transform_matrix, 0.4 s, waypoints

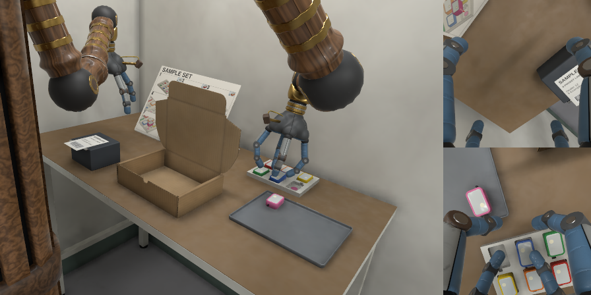R 655 -168 873, -26 5 -96, 85 48 -21, 72, tips 0 -46 179, 45 0 178, -1 46 178, -46 1 179. L 476 439 967, 0 0 -100, 0 -100 0, 195, tips 0 110 179, 110 0 179, 0 -110 179, -110 0 179. Base. Camera -220 -588 1319, 75 54 -38, 61 -78 9
right matrix: -0.452 0.853 -0.261 0.655 0.876 0.480 0.053 -0.168 0.170 -0.205 -0.964 0.873; gripper: 0.072; thumb: 0.000 -0.046 0.179; index: 0.045 0.000 0.178; middle: -0.001 0.046 0.178; ring: -0.046 0.001 0.179
left matrix: 1.000 0.000 -0.003 0.476 0.000 -1.000 0.000 0.439 -0.003 0.000 -1.000 0.967; gripper: 0.195; thumb: 0.000 0.110 0.179; index: 0.110 0.000 0.179; middle: 0.000 -0.110 0.179; ring: -0.110 0.000 0.179
base: 0.000 0.000 0.000

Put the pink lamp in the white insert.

right matrix: 0.000 0.985 -0.170 0.623 0.990 0.024 0.138 -0.178 0.140 -0.168 -0.976 0.873; thumb: 0.000 -0.045 0.179; ring: -0.046 0.000 0.179
left matrix: 1.000 0.000 -0.001 0.476 0.000 -1.000 0.001 0.439 -0.001 -0.001 -1.000 0.967
